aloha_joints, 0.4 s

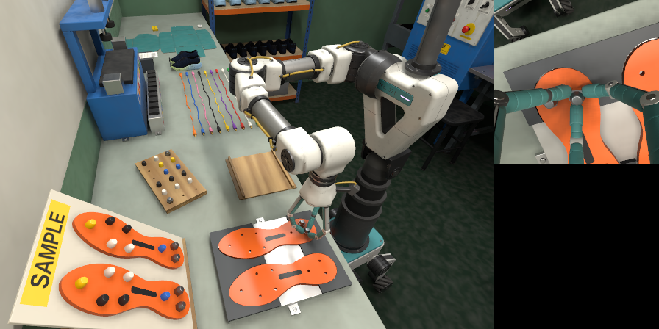R joints 97 8 -91 95 -88 90 -125, 424 134 883, 0 0 -100, 85 53 0, 13, tips 0 -13 199, 11 6 199, -11 6 199. Torso joints 278. Base. Camera 777 452 1529, -34 -66 -67, -90 44 2
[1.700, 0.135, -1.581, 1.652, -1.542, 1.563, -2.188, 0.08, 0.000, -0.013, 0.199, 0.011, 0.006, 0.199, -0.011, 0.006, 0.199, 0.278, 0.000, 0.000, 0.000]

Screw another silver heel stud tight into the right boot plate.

[1.693, 0.135, -1.587, 1.650, -1.549, 1.557, -2.190, 0.00, 0.000, -0.005, 0.197, 0.002, 0.001, 0.195, -0.001, 0.001, 0.196, 0.278, 0.000, 0.000, 0.000]
